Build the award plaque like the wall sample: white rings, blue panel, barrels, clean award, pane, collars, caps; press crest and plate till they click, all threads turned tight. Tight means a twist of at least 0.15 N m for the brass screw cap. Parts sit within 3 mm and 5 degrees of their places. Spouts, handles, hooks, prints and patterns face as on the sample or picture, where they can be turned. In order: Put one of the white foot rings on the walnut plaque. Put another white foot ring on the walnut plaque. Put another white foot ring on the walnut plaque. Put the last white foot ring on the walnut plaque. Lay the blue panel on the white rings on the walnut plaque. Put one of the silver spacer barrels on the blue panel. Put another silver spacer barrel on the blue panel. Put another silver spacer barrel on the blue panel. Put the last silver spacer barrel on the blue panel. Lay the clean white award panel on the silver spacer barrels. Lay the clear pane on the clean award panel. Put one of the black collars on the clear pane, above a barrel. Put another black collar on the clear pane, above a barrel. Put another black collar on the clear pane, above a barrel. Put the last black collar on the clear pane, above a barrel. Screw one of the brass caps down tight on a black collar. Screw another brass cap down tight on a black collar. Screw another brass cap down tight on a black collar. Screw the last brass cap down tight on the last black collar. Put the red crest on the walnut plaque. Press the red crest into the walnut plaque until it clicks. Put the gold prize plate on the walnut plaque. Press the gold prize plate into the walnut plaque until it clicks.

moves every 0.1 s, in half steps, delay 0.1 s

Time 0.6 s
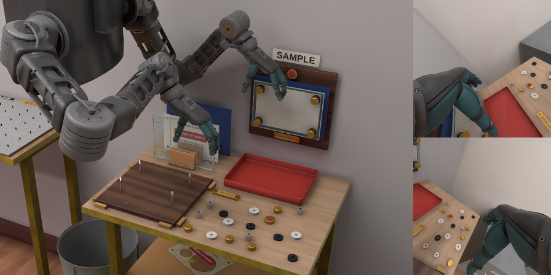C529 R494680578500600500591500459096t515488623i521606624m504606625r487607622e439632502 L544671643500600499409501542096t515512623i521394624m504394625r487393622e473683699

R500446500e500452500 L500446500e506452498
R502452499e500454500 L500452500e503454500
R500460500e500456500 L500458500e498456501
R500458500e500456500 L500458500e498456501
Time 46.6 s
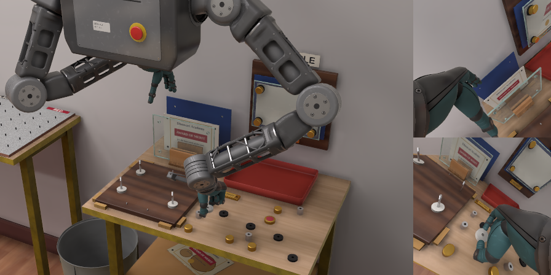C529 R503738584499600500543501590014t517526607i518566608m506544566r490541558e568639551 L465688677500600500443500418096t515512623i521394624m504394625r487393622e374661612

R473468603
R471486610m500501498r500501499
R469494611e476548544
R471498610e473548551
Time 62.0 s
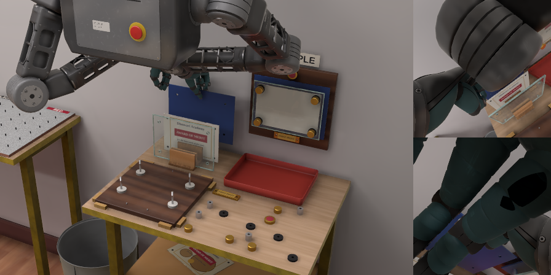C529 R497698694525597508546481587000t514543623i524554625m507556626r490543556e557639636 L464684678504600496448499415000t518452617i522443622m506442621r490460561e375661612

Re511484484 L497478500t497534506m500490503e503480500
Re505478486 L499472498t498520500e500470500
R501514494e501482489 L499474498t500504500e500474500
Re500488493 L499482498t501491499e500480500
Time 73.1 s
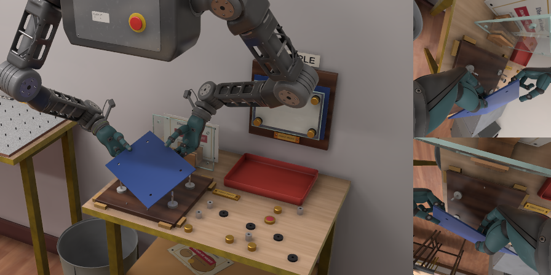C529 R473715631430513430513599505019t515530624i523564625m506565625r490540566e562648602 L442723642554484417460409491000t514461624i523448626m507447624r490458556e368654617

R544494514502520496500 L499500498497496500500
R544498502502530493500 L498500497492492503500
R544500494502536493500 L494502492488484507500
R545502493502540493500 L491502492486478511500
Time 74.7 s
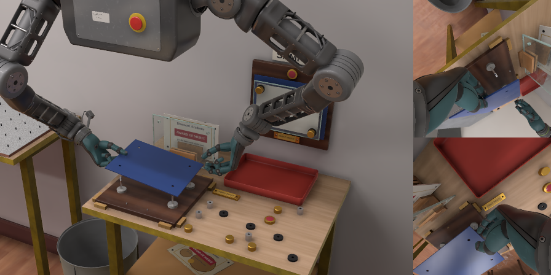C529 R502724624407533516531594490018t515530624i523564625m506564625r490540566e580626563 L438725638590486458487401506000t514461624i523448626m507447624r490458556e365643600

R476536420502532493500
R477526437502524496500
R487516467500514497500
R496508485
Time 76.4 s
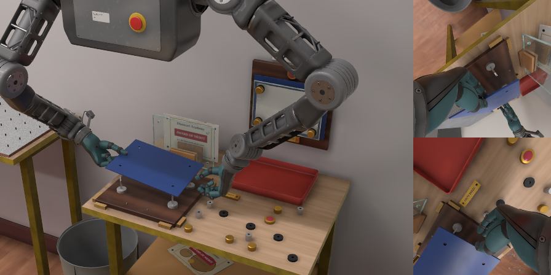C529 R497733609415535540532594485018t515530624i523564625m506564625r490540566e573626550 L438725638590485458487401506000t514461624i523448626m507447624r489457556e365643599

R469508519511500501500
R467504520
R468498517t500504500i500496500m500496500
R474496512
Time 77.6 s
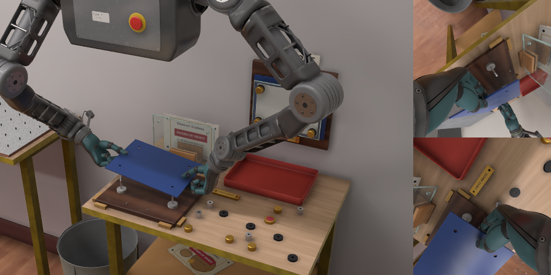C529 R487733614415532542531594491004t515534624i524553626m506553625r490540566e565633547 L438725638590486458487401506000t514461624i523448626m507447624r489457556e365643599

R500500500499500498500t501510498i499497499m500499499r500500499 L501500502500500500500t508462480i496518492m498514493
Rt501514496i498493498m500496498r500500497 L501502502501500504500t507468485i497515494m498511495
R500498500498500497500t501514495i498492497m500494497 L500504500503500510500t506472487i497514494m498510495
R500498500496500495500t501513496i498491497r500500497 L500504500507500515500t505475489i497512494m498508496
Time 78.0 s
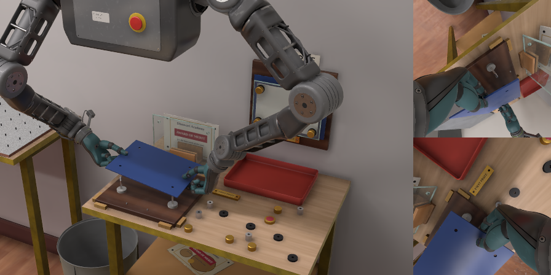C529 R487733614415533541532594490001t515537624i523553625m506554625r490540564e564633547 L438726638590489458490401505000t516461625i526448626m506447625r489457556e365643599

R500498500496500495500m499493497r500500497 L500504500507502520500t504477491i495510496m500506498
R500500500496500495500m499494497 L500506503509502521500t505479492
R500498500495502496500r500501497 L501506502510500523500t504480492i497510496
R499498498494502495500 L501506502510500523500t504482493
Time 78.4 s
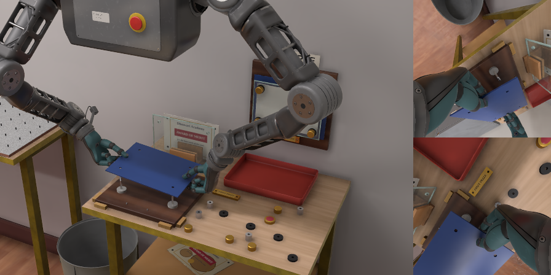C529 R487733614416537541535593488001t515537624i524553626m506553625r490540560e564633546 L438728639590503457504400500000t515460624i524447626m506445626r489457556e363641597

R499498498495500494500r500501497 L502506499508502524500t504483494e492488493
R500498500495500494500 L501508502508502524500t504484494m499508496e481490505
R500498500496500495500 L501506502510502523500e480490507
R500500500496500495500r500501499 L503506500510502523500
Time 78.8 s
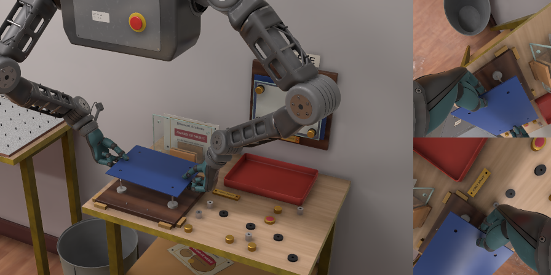C529 R487733614418541540538591484001t515537624i524553626m506553625r490541557e562634545 L438730639588521457520402493000t516459624i525447626m506445626r489457556e362639596

R500500497496500495500 L502506499510502523500
R500498500495502496500e500502503 L503506500508500524500t503485494
R500498500495500496500 L503504500509500521500t503485495
R501498502496500495500 L503504500508502517500
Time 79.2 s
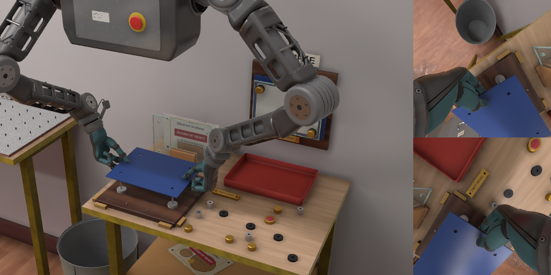C529 R487733613419544539540590481001t515537624i523553625m506554625r490542556e562634545 L438732639583537458535407488000t515459624i525446626m506444626r489457556e362638595

L501504502506502511500
hold
R498498501499500498500
L500500500
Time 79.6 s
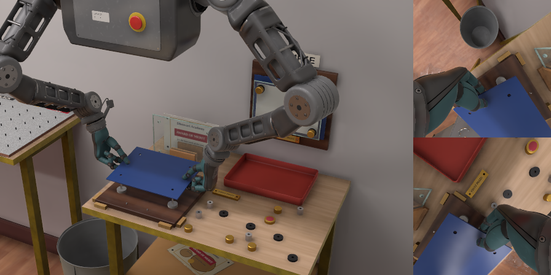C529 R487733613420546538542589481001t514538624i523552625m507554625r490542556e561634545 L438732639580543458541410484000t515460625i525446626m506444627r489457556e363638594

R500500500
hold
hold
R500498500 L499502498
Lt505485495i497510497m499510495
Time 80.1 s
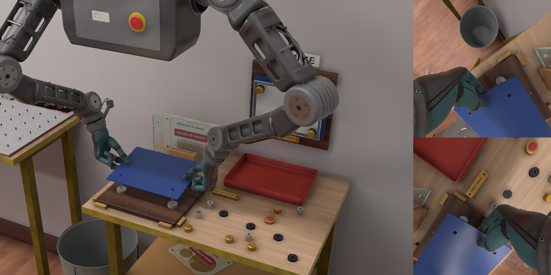C529 R487733613420546538542589480001t514538624i523552625m507554625r490542556e561634545 L438732639580543458540410485000t515460625i525446626m506444627r489457556e363638594

L499502498
hold
Rt503512496m499492496r500501499
hold
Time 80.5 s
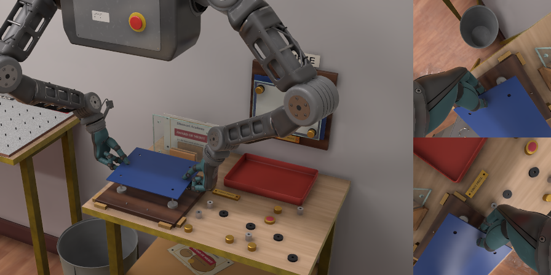C529 R487733613420546538542589480001t514538624i523552625m507554625r490542556e561634545 L438733639580543458540410485001t515460625i525445627m505444627r489457556e363638594

L500500500500500503500
R500500500497500502500 L500500500498500504500
R501502502492500503500 L501500502494500505500
R500502503491500504500 L501500502492500506500e495510514
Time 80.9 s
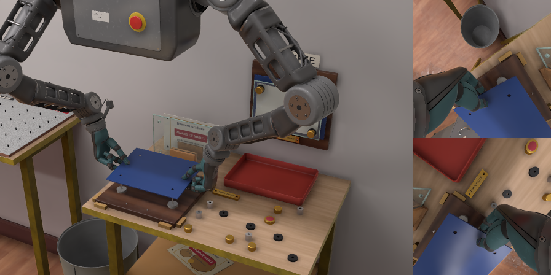C529 R487733613419546538541589479001t514538624i523552625m506554625r490543555e562634545 L438733639580543458541410486001t515460625i525445627m505444627r489457556e364638594

R500502503491500504500 L500502500492500506500t506485495i496513495e489510521
R498502501492500506500 L497502500493500508500e485508524
R501504502491500504500 L500502500492500506500
R501506502491498504500 L501504502492500506500e496510518
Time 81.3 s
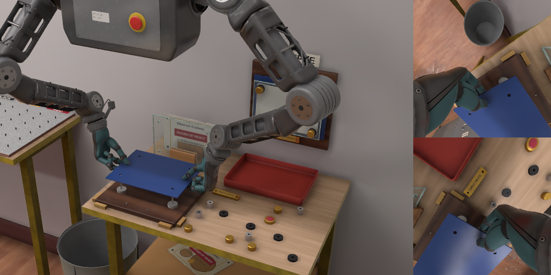C529 R487734613418545535538589474001t514538624i523552625m506554625r490543555e563635548 L438733638578543455544411492000t515460625i525446626m505444627r489457556e362640597

R500508500492498503500 L500506500492500506500
R498510501 L500508500496500505500
R500510500 L500510500
R500510500 L500512500
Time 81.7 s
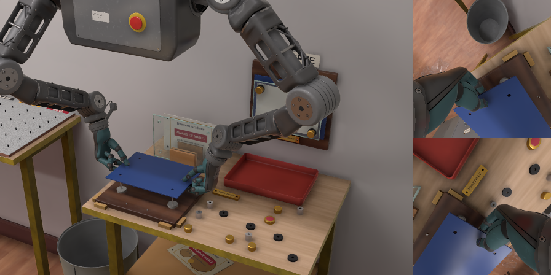C529 R487736613417545532536588471001t514538624i523552625m506554625r490543555e563636550 L438735638577543454547412496000t515460625i525446626m505444627r489457556e362642600

R501510502 L501512502
R501510502 L500512500
R500510500 L500510500
Lm500510494
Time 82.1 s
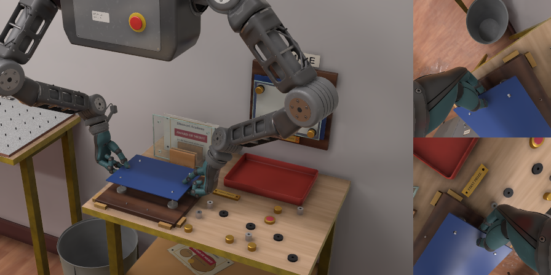C529 R487738614417545532536589471001t514538624i523552625m506554625r490543555e563637550 L438737638577543453546412496000t515460625i525446626m505444627r489457556e362643601

L500502500
hold
hold
R499504498 L500504500
R499508498 L500508500503500500500
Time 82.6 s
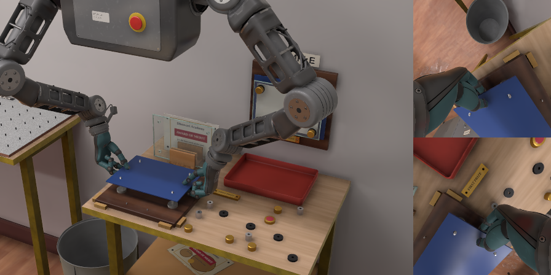C529 R487738614417545532536589471001t514538624i523552625m506554625r490543555e562638551 L438738638577543453546412496000t515460625i525446626m506444626r489457556e363643601

R499510498502500499500 L500512500
R500510500t502509497i499494497m499494497 L499512498t504489496i497509497m500508496
R500510500504500492500t501503499i500498499m500498499 L500510500510502503500t501496499i499503499m500503499
R498508501505500484500t500499500i500501500m500501500 L500506500515502503500t500501500i500499500m500499500
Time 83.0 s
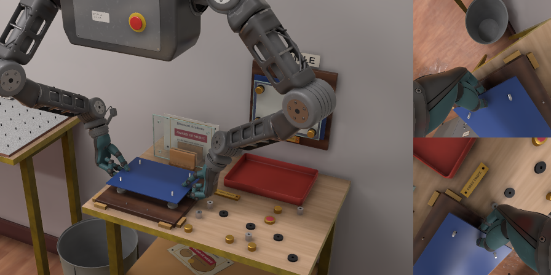C529 R487740613417545533536589471001t514538624i524552625m506554625r490543555e561639551 L438740638578543454546411495000t515460625i525446626m506444626r489457556e363643601

R496504498505500476500t500497500i500503500m500503500 L499504498522500506500t500503500i500498500m499497500
R497504500504500472500t500495500i500505500m500504499 L499504498526500508500t500501500i500501499m500500499
R498502501497500470500t500493500i500509500m500506499r500498504 L502504499527500512500t501502500i500499499m500499499e500482477
R498502501493500470500t501497500i500509499m500506499r500497506 L502502499522500516500t501507500i501490500m500493499r500501502e494488489
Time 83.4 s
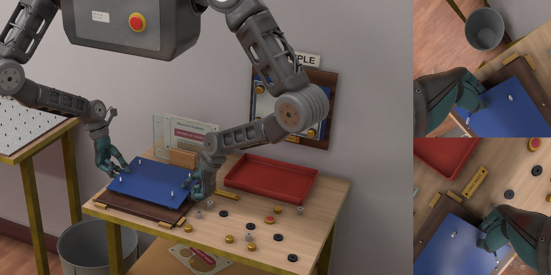C529 R486742613424555534548584474008t514535624i524556625m506559626r490543555e556640547 L437741639576551460549414483006t514463625i525443627m506441627r489457556e364641597

R500502503488500471500r500498508 L500502500519500521500t501508500i500491499m500493499r500501505e496494495
R502504499487500473500i500501500 L500502500515500523500t500505499i499494498m500495498e502500499
R508502497490500477500i500498500r500500504 L500502500514500525500t500501500i497499498m500496499r501501505e502504503
R511502494493500485500i499496501 L497502502513500523500i498501499r501501505e502508506
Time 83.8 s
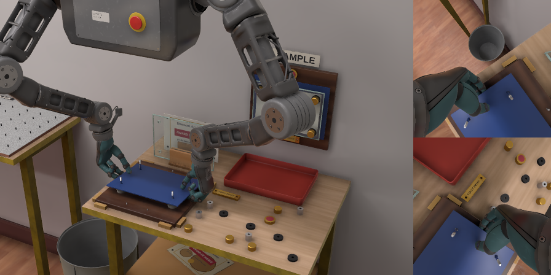C529 R487743613436571530564571469018t515531624i524566625m506563624r490540563e548644546 L438742639568566468559425472019t515470625i525434625m506437625r489458560e364640596

R515502493496500491500m500502501 L492504503509500518500i498502500m500496501r500501504
R512502493i499497500r500500501 L489504506507500512500i499503500r500501503
R511500494m500499500 L486502508i500503500
R511498494i500500499m500498500 L486502505m501499501
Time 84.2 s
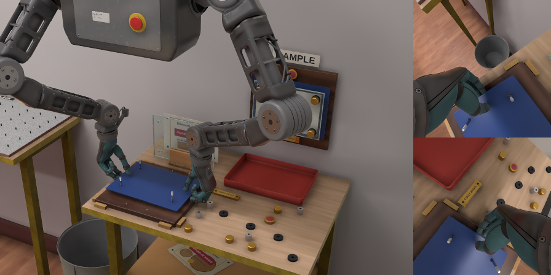C529 R490744612442577527569564467017t515531624i523562626m506565625r490540566e547645546 L436743639559576473569435467020t515469625i522435625m506434625r490459565e364641596

L488498504i501503500
Ri501501500 L491498504
L492498503m500500501
Lm500504500
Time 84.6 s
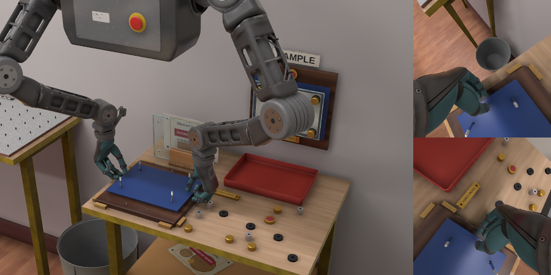C529 R491743612442577527569564467016t515531624i523562625m506563625r490540566e548644545 L434743641558577473569436467018t515469625i523438625m507434625r490460566e363640596

hold
hold
R500500500
R503492498 L498494501
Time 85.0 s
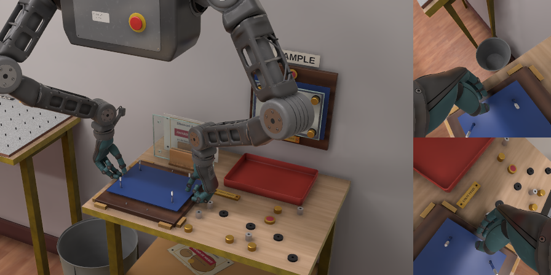C529 R491743612442577527569564467016t515531624i524562625m506563625r490540566e548644545 L433743641558577473569436467016t515469625i524438625m507437625r490460566e363640596

R509480496e520486497 L492482503e485492504
R517468487500496497500t500495500i500505500m500505500 L483468508499500498500t500507500i500493501m499493500
R530464477498488491500 L470460513495500494500
R538472464495480486500 L453462521491500484500i500494500
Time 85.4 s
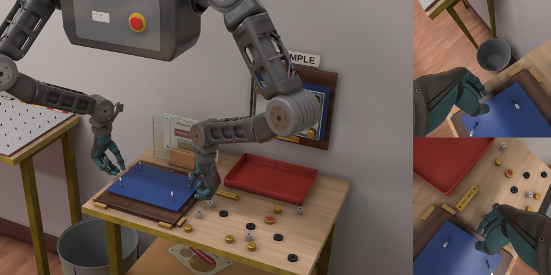C529 R493739610442577527570564468021t515529624i524565625m506565625r490540566e551642545 L431739642559576473569435467023t515472625i524434626m506434625r490460566e360638597

R541484458495472484500 L438472527486500475500
R537494456495468481500 L427480533485500471500e410452566
R539498455494468479500 L426484534486500468500
R540500454496468478500 L433484531485500471500
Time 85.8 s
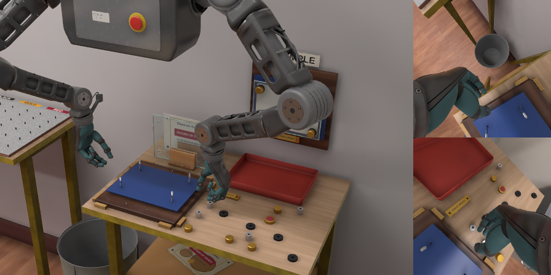C529 R502736601448585513583553481026t515527624i524567625m506568625r490540566e558636543 L419733646570563466557422473030t515476625i524431625m506430625r490460566e346631604

R542500453497468477500 L451488525490498477500
R542498453499468478500e523476497 L473492513492498486500
R539498452499468478500e523476497 L490498503
R540500454501468479500e520476497 L498500501499500498500
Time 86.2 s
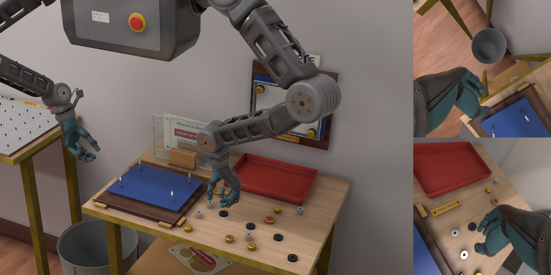C529 R510736591460592501592540500026t515527624i524567625m506568625r490540566e562631542 L410730650578550463545413479030t515476625i524431625m506430626r490460566e335623616

R539502452503468478500
R538504451503468478500
R538506454503468478500
R538510454504468479500
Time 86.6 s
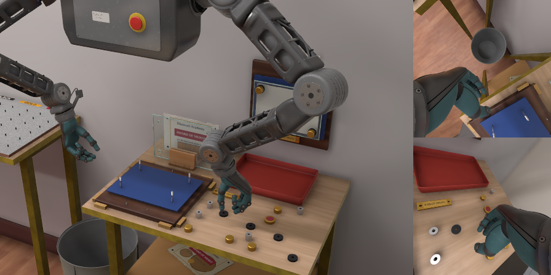C529 R519737582475597496594525522026t515527624i524567625m506568625r490540566e565627541 L410730651579550463545413479030t515476625i524431625m506430626r490460566e335623617

R536512452507468480500
R538516454507468480500
R536520452507468480500
R533520457508470481500
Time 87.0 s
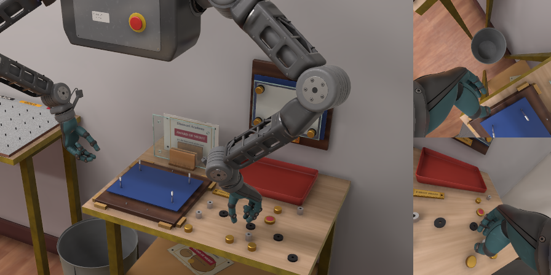C529 R527740573490599496589511543026t515527624i524567625m506568625r490540566e566624539 L410730651579550463545413479030t515476625i524431625m506430626r490460566e335623616

R526518465507476487500
R517512477506484491500
hold
hold
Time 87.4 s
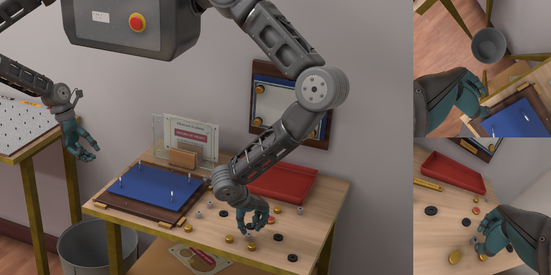C529 R532743567499600500582501557026t515527624i524567625m506568625r490540566e565623538 L410730651579550463545413479030t515476625i524431625m506430626r490460566e335623616

R500500500
hold
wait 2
R499510506
R498522507499500498500
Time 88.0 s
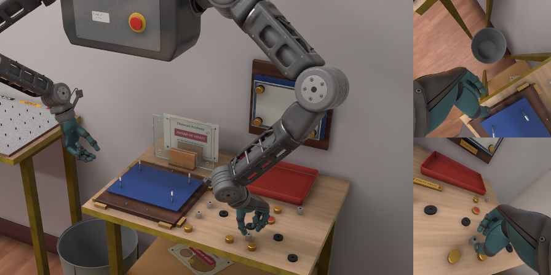C529 R532743566499600500582500557026t515527624i524567625m506568625r490540566e565623538 L410730651579550463545413479030t515476625i524431625m506430626r490460566e335623616

R498530507
R496530505t500504500i500495500m500495500
R501524504
R501518502t500504500i500495500m500495500
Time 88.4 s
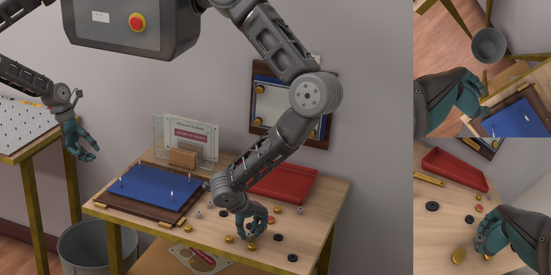C529 R532749568500600500582500557021t515528624i524565625m506565625r490540566e562627538 L410730651579550463545413479030t515476625i524431625m506430626r490460566e335623616

Rt500503500i500495500m500495500
Rt500503500i500495500m500495500
Rt500503500i500495500m500495500
Rt500499500i499499500m500495500
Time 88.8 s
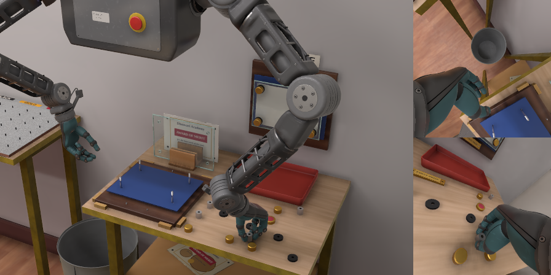C529 R532750568500600500582500557012t515532624i524559626m506559625r490540566e561629538 L410730651579550463545413479030t515476625i524431625m506430626r490460566e335623616

Rm500495500
R498496501t500504499i499497499m500499499
R498490501t501511497i499494498m500499498r500500497
R492480509500496500500t500507499i500496499m500501499
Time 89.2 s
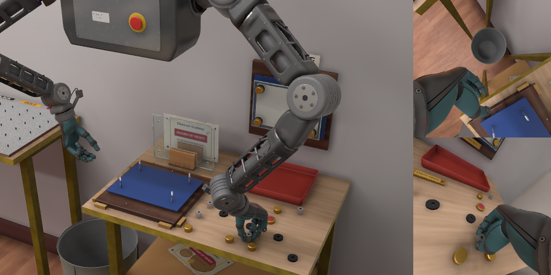C529 R532750568500600500582500557012t515531624i524558626m506556625r490540566e561628538 L410730651579550463545413479030t515476625i524431625m506430626r490460566e335623616

R477472523500492500500t501506499m500499499r500500497e512494506
R459462542500488500500t501506499m500498499r500500497
R443452557500484500500m500497499
R435444563500480500500r500501497
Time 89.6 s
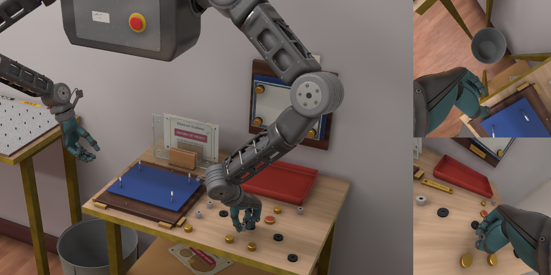C529 R526743573500600500579500561010t515532624i524558626m506558625r490540562e563627539 L410730651579550463545413479030t515476625i524431625m506430626r490460566e335623616

R433442567500480500500
R432446569500480500500
R428450570501478502500
R425460570501478502500i499495498r500501499e480530513
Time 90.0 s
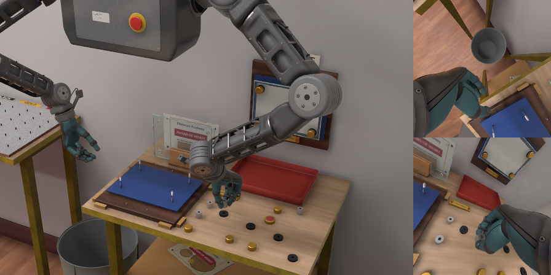C529 R513732587500600499570500572010t515532624i524558626m506557625r490541559e562629539 L410730651579550463545413479030t515476625i524431625m506430626r490460566e335623616

R423472574500478500500
R422486580500480500500t501507498
R420494579500480500500i499496499
R420500576501480502500
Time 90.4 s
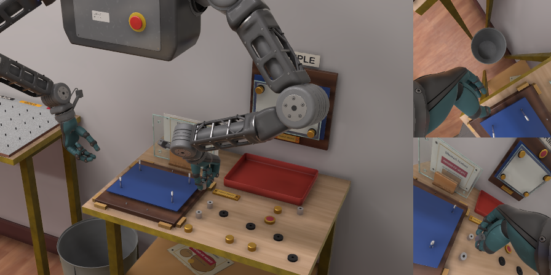C529 R497727601500600499558501581010t515532624i524558625m506557625r490542558e556636542 L410730651579550463545413479030t515476625i524431625m506430626r490460566e335623616

R421500578501478502500e450556536
R421500578501478502500e450556543
R421500578500480500500e445554547
R418500578500480500500e442550549
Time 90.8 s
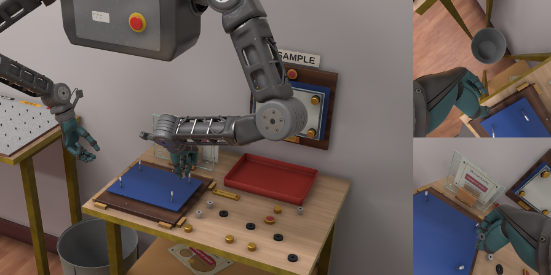C529 R481727617500600500545500589010t515532624i524558626m506557625r490542558e546648548 L410730651579550463545413479030t515476625i524431625m506430626r490460566e335623616

R418500578500480500500
R421500578500480500500
R421500578500480503500
R423500577500478503500t502507498i498495498e446532564
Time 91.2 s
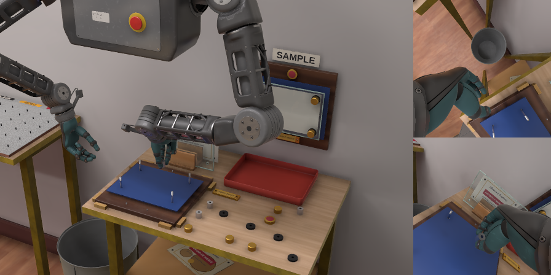C529 R465727632500600500533500594010t515532624i524558626m506557625r490542558e533657558 L410730651579550463545413479030t515476625i524431625m506430626r490460566e335623616

R424500575501480502500r500500499e448528567
R436500564500484500500t502508498i499494498
R451500545500488500500t501507498i499495498r500500499
R474500525500492500500t501506499i499495499
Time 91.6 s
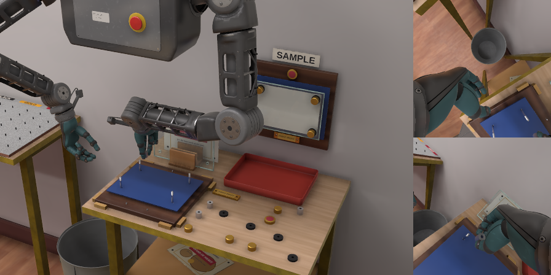C529 R450727646500600499520501598010t516532624i524558625m506557625r490542558e522663571 L410730651579550463545413479030t515476625i524431625m506430626r490460566e335623616

R490500510
Rm500499499r500500501
hold
hold
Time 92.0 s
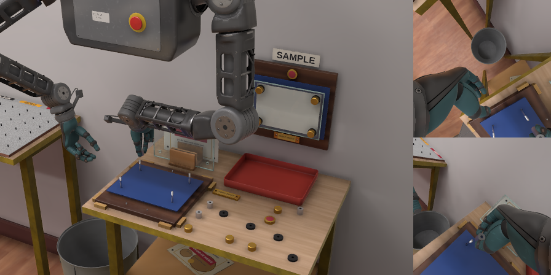C529 R448727648500600500518500598010t515532625i524558626m506557625r490542558e520663574 L410730651579550463545413479030t515476625i524431625m506430626r490460566e335623616

R497510502502500506500
R494522502503500510500
R497526502503500510500
R497520502
